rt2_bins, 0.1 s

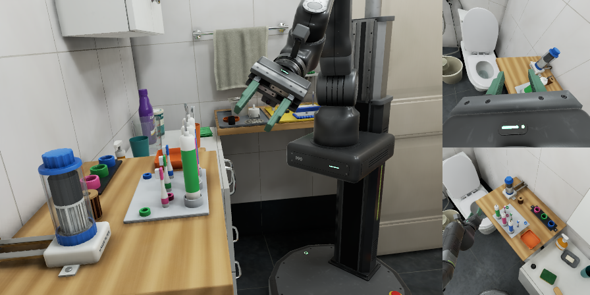R 628 144 181, 89 14 -43, 37 -78 51, 52. Camera 1050 515 313, -64 -70 -32, -72 69 -7

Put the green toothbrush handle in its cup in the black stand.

0 132 125 127 133 127 114 135
